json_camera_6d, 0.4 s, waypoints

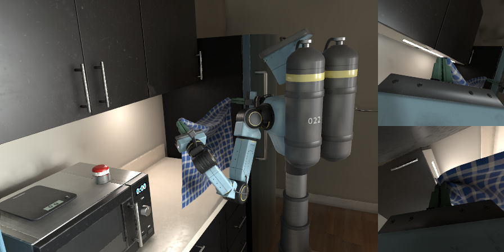R 256 -145 1689, -91 -10 41, -3 98 18, 3. L -36 -6 1210, -44 -65 62, 90 -27 35, 2. Camera 1678, -7 -96 -26
{"right": {"position": [0.256, -0.145, 1.689], "rotation": [0.424, -0.155, 0.893, -0.029, 0.983, 0.184], "gripper": 0.003}, "left": {"position": [-0.036, -0.006, 1.210], "rotation": [0.064, -0.710, -0.702, 0.897, -0.268, 0.353], "gripper": 0.002}}

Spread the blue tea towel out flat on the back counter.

{"right": {"position": [0.255, -0.145, 1.689], "rotation": [0.424, -0.155, 0.892, -0.030, 0.982, 0.185], "gripper": 0.002}, "left": {"position": [-0.036, -0.007, 1.210], "rotation": [0.065, -0.709, -0.702, 0.896, -0.268, 0.354], "gripper": 0.003}}
